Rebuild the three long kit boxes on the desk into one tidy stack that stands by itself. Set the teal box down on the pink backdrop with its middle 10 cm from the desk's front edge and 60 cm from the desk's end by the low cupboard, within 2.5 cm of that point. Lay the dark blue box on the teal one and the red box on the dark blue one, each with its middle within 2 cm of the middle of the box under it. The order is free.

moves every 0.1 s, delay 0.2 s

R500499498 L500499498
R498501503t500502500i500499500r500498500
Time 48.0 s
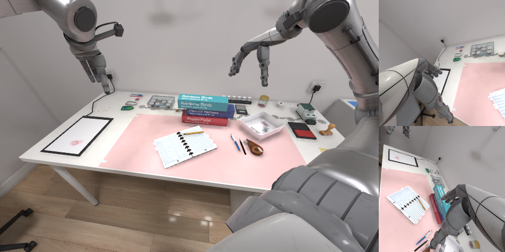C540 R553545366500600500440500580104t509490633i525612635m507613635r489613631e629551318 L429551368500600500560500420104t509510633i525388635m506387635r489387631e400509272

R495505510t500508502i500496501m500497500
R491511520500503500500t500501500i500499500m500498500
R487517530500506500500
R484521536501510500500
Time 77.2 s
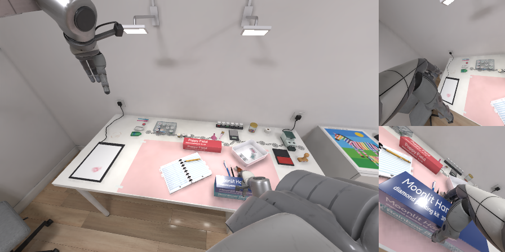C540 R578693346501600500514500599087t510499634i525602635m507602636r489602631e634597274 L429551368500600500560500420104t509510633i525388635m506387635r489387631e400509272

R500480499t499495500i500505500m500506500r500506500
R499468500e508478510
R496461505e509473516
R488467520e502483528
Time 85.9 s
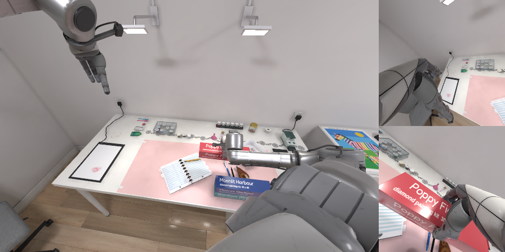C540 R558667382501600500515499599069t511507634i525592636m507592636r489593631e627590306 L430551368500600500560500420104t509510633i525388635m506387635r489387631e400509272

R525494451499499499500t500531496m500490499e522477468
R526497451t500533495i499484498m500489498r500495500e520479465
R525502451t500533495e517484461
R521511458t500532495e511495464
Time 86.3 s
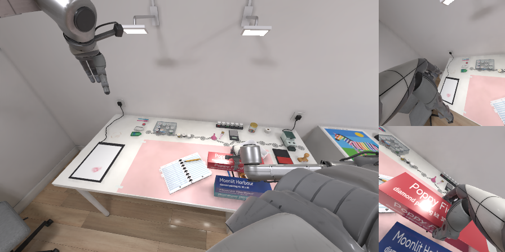C540 R569664361501600500514500599068t511507634i525592636m507592636r489593631e638581291 L429551368500600500560500420104t509510633i525388635m506387635r489387631e400509272

R515522470t500532496i499484499m499490499e503509472
R508526483t499530496i499485499e498516484
R503521493t499529496i499486499m500491498e496515493
R500514498t499528497i500487499r500496499e496511499
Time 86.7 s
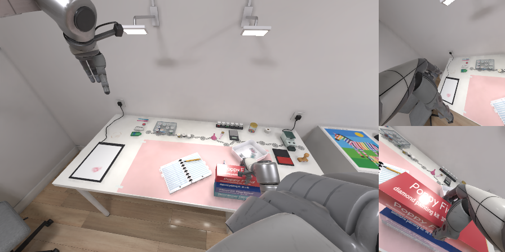C540 R577671346502600500514500599068t511507634i525592635m507592636r489592631e640583278 L429551368500600500560500420104t509510633i525388635m506387635r489387631e400509273

R500510499t499527497m500491499e497509499
R500507498t499527497e498507499
Rt499527497e499502502
Rt499527497
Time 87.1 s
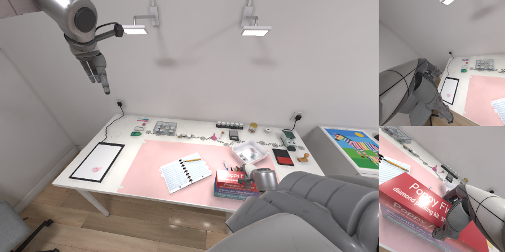C540 R577678345502600499514500599069t511507634i525592635m507592635r489593631e639587276 L429551368500600500560500420104t509510633i525388635m506387635r489387631e400509272

Rt499526497
Rt499526497
R500500499t499513500i499493500m500495500r500498500
Rt500501500i500501500m500500501r500501500
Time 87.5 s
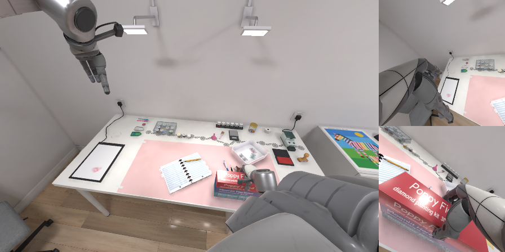C540 R577678346502600500514500599069t512507634i525592635m507592635r489593631e639587276 L429551368500600500560500420104t509510633i525388635m506387635r489387631e400509272

Rt500500499m500501500
Rt500501500i500501500r500501500
Rt500500501m500501499r500501500
Rt500500501i500501500m500501500r500501500
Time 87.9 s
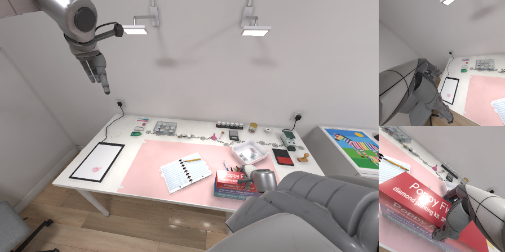C540 R578679346502600499514500599073t511504634i525594635m507594635r489594631e639587276 L429551368500600500560500420104t509510633i525388635m506387635r489387631e400509272

Rt499497500i500505500m500505500r500505500
Rt499494499i500509500m500507500r500508500
Rt499495500i500506500
Rt500498500
R500495498t500499500i500502500m499503500r500502500
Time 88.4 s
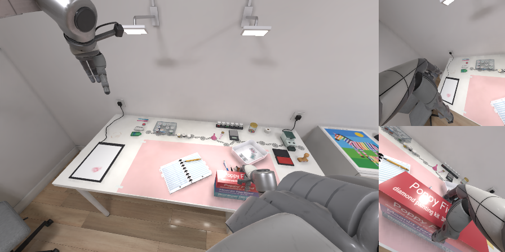C540 R578679346502600499514500599086t510499634i525602635m507601635r489602631e639587276 L429551368500600500560500420104t509510633i525388635m506387635r489387631e400509272

R500487499t499496500i500505500m499506500r500505500
R500477499t499493500i499506501m500508500r500508500
R500466499t499492499i500507500m500508500r500509500e507472510
R507462503i500505499e509462510
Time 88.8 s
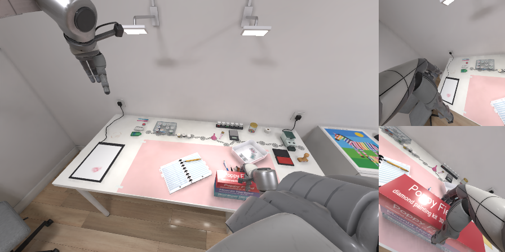C540 R577673346501600499514500599097t509494634i525608636m506607635r489608631e640583277 L429551368500600500560500420104t509510633i525388635m506387635r489387631e400509272

R517463511m500503500e509456508
R527471518e507458505
R535482523e504464504
R537490525e502474503
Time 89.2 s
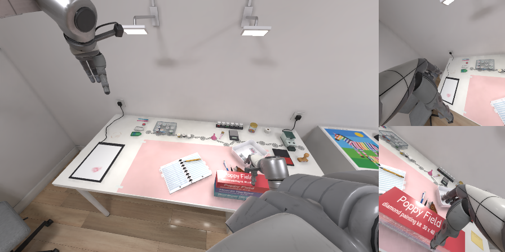C540 R584659350501600499514501599104t509490633i525612635m506613636r489613631e644565280 L429551368500600500560500420104t509510633i525388635m506387635r489387631e400509272

R536494524e502490495
R530496520e502504489
R522497513e501511489
R513497507e500511493
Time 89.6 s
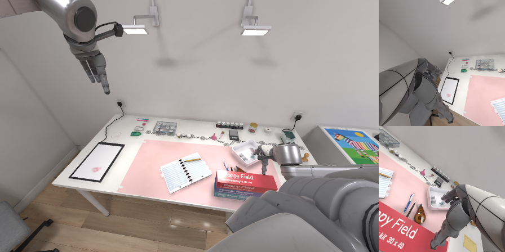C540 R599656361501600499514501599104t509490633i525612635m507613636r489613631e644559278 L429551368500600500560500420104t509510633i525388635m506387635r489387631e400509272

R505498502e500506497
Re500502500
hold
hold
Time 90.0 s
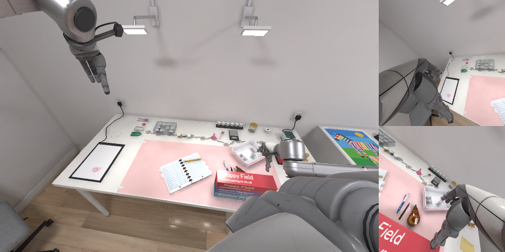C540 R603656363501600499514501599104t509490633i525612635m507613636r489613631e645561276 L429551368500600500560500420104t509510633i525388635m506387635r489387631e399509272

hold
R500499498
R500500498
hold
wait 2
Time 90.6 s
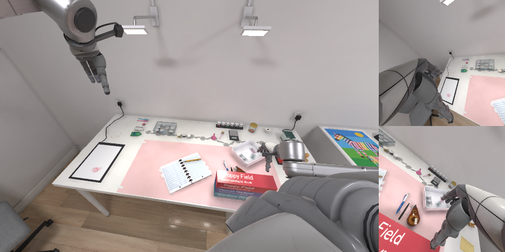C540 R603656363502600499514500599104t509490633i525612635m507613636r489613631e645562275 L429551368500600500560500420104t509510633i525388635m506387635r489387631e400509272

hold
hold
hold
hold
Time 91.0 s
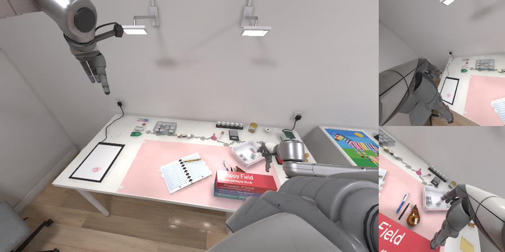C540 R603656363502600499514500599104t509490633i525612635m507613636r489613631e645562275 L429551368500600500560500420104t509510633i525388635m506387635r489387631e400509272

hold
hold
hold
hold
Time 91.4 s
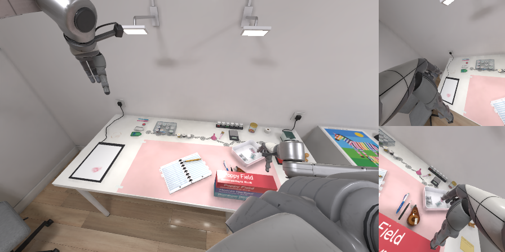C540 R603656363502600499514500599104t509490633i525612635m507613636r489613631e645562275 L429551368500600500560500420104t509510633i525388635m506387635r489387631e400509272

done
